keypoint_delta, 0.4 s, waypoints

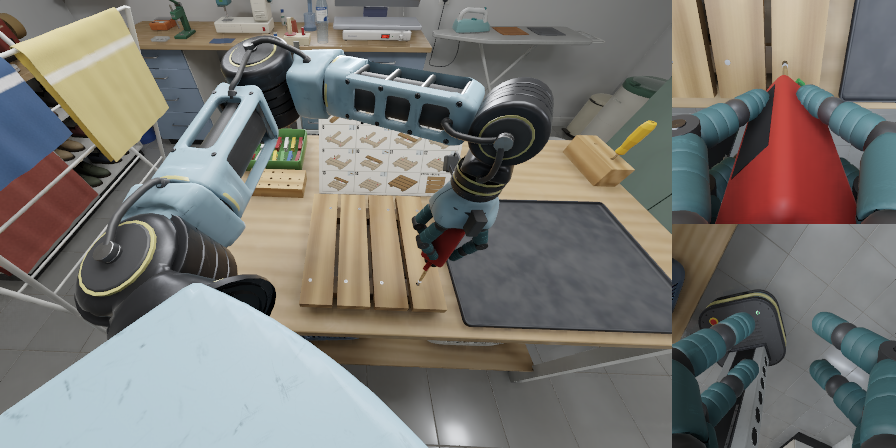R 463 403 -56, 0 100 0, 56 0 -83, 36, tips 19 -26 131, 19 26 131, -19 26 131, -19 -26 131. L 179 350 233, 1 100 -1, 100 -1 -3, 15, tips 22 15 128, 19 -16 129, -19 -15 129, -19 18 130. Base. Head 44 52. Camera 555, 0 78 62, 100 0 0

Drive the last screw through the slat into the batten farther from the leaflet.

R501500502497500502502500495i500500500m500500500r500500500 L501514501484500500513500499t496470482i500544465m500542467r500454464 B500500500 E500500
